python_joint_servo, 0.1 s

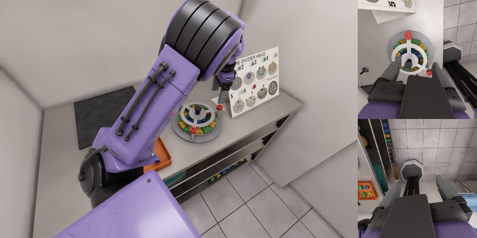R joints 151 45 65 107 -2 -123 99, 387 -171 385, 0 0 -100, 0 -100 0, 94. L joints 142 -7 -26 83 45 -77 -37, 555 363 217, 1 0 -100, -51 -86 -1, 80. Torso joints 734. Base. Head 52 48. Camera 98 61 628, 41 53 -74, 79 -62 0
right.servo_j([2.632, 0.783, 1.142, 1.868, -0.041, -2.149, 1.730])
right.gripper.move(0.094)
left.servo_j([2.473, -0.116, -0.460, 1.451, 0.782, -1.337, -0.651])
left.gripper.move(0.080)
torso.move(0.734)
base.move(0.000, 0.000, 0.000)
head.move(0.906, 0.838)

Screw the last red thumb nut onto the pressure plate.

right.servo_j([2.632, 0.783, 1.142, 1.869, -0.042, -2.148, 1.730])
left.servo_j([2.484, -0.118, -0.460, 1.455, 0.782, -1.354, -0.644])
